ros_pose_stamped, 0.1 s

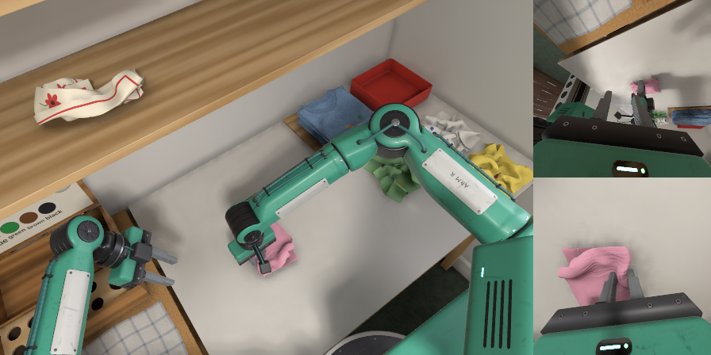R 514 141 15, 0 -5 -100, -4 100 -5, 21. L 527 342 181, -32 -50 -81, 84 -54 0, 38. Base. Camera 134 279 938, 52 -26 -81, -53 -84 -7
right_pose: {position: {x: 0.5145, y: 0.1405, z: 0.0154}, orientation: {x: 0.021, y: -0.999, z: 0.027, w: 0.003}}
right_gripper: {position: 0.0209}
left_pose: {position: {x: 0.5272, y: 0.3423, z: 0.1808}, orientation: {x: 0.833, y: 0.459, z: -0.272, w: 0.148}}
left_gripper: {position: 0.0383}
base: {forward: 0.0000, left: 0.0000, turn_left: 0.000}

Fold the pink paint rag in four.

right_pose: {position: {x: 0.5146, y: 0.1368, z: 0.0147}, orientation: {x: 0.021, y: -0.999, z: 0.025, w: 0.000}}
right_gripper: {position: 0.0140}
left_pose: {position: {x: 0.5273, y: 0.3425, z: 0.1808}, orientation: {x: 0.833, y: 0.459, z: -0.272, w: 0.148}}
